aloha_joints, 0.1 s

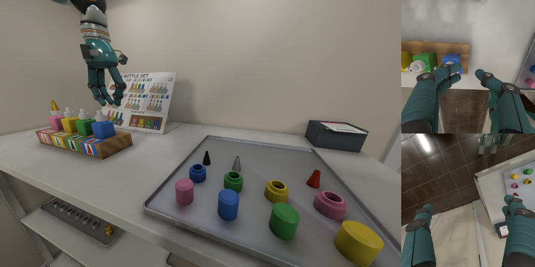R joints -15 141 45 87 -44 96 117, 398 -317 367, 0 0 -100, 0 100 0, 126, tips 0 -75 146, 12 74 147, -12 74 147. L joints 61 118 -57 108 -68 79 -63, 330 518 165, 1 0 -100, 31 -95 0, 25, tips 0 22 146, 12 -20 146, -12 -21 147. Torso joints 474. Base. Head 39 20. Camera 180 59 207, 73 59 -34, 63 -78 0
[1.057, 2.061, -0.992, 1.882, -1.193, 1.373, -1.097, 0.20, 0.000, 0.022, 0.146, 0.012, -0.020, 0.146, -0.012, -0.021, 0.147, -0.271, 2.468, 0.779, 1.520, -0.771, 1.684, 2.046, 1.00, 0.000, -0.075, 0.146, 0.012, 0.074, 0.147, -0.012, 0.074, 0.147, 0.474, 0.000, 0.000, 0.000, 0.680, 0.348]

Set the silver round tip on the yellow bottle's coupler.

[1.070, 1.958, -0.922, 1.962, -1.250, 1.408, -0.909, 0.20, 0.000, 0.022, 0.146, 0.012, -0.020, 0.146, -0.012, -0.021, 0.147, -0.271, 2.467, 0.779, 1.519, -0.770, 1.683, 2.045, 1.00, 0.000, -0.075, 0.146, 0.012, 0.074, 0.147, -0.012, 0.074, 0.147, 0.474, 0.000, 0.000, 0.000, 0.679, 0.348]
